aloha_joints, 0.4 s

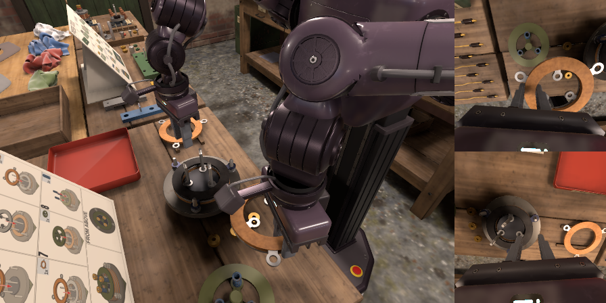R joints 127 21 -121 104 -66 30 -20, 462 -77 140, -1 -1 -100, 18 -98 0, 32. L joints 139 54 -130 121 -78 23 -42, 412 258 149, 0 0 -100, -20 -98 0, 22. Torso joints 692. Base. Camera 574 424 537, -30 -68 -66, -90 44 -5
[2.420, 0.943, -2.266, 2.115, -1.362, 0.402, -0.728, 0.20, 2.223, 0.363, -2.114, 1.818, -1.151, 0.523, -0.355, 0.29, 0.692, 0.000, 0.000, 0.000]

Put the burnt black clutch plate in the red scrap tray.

[2.430, 0.967, -2.269, 2.116, -1.371, 0.409, -0.747, 0.00, 2.117, 0.338, -2.138, 1.810, -1.091, 0.415, -0.327, 0.29, 0.692, 0.000, 0.000, 0.000]
